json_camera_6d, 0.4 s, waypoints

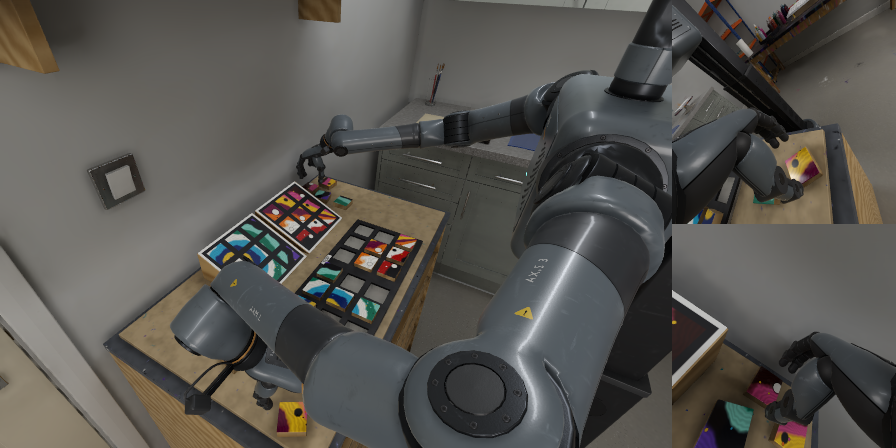R -87 -169 1197, -4 80 60, -85 -33 40, 58, tips 16 10 124, 27 84 125, 6 84 125, -13 40 67. L -73 295 554, -4 79 61, -100 -1 -5, 62, tips 16 -7 123, 27 -86 125, 6 -86 125, -13 -41 66. Base. Camera 645, 3 -80 -60
{"right": {"position": [-0.087, -0.169, 1.197], "rotation": [-0.519, 0.494, -0.698, -0.854, -0.334, 0.398], "gripper": 0.058, "thumb": [0.016, 0.010, 0.124], "index": [0.027, 0.084, 0.125], "middle": [0.006, 0.084, 0.125], "ring": [-0.013, 0.040, 0.067]}, "left": {"position": [-0.073, 0.295, 0.554], "rotation": [0.030, 0.608, -0.793, -0.999, -0.011, -0.047], "gripper": 0.062, "thumb": [0.016, -0.007, 0.123], "index": [0.027, -0.086, 0.125], "middle": [0.006, -0.086, 0.125], "ring": [-0.013, -0.041, 0.066]}, "base": [0.000, 0.000, 0.000]}

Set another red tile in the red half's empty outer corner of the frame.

{"right": {"position": [-0.089, -0.147, 1.213], "rotation": [-0.513, 0.496, -0.700, -0.858, -0.330, 0.394], "gripper": 0.051, "thumb": [0.016, 0.015, 0.124], "index": [0.027, 0.081, 0.125], "middle": [0.006, 0.080, 0.125], "ring": [-0.013, 0.040, 0.066]}, "left": {"position": [-0.074, 0.296, 0.554], "rotation": [0.030, 0.608, -0.793, -0.999, -0.011, -0.046], "gripper": 0.062, "thumb": [0.016, -0.007, 0.123], "index": [0.027, -0.086, 0.125], "middle": [0.006, -0.086, 0.125], "ring": [-0.013, -0.041, 0.066]}, "base": [0.000, 0.000, 0.000]}
